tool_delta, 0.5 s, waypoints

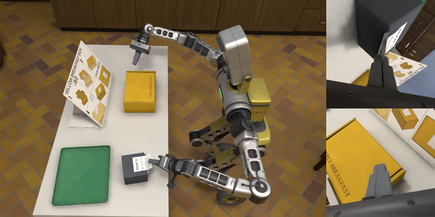R -147 1129 1283, -35 67 -66, -89 0 47, 0. L -33 1195 671, -77 47 43, -56 -82 -10, 0. Base. Camera 1287, 1 77 64, 100 -2 0

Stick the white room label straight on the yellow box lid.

R500500501500500500500 L492516488501500500501 B500500500
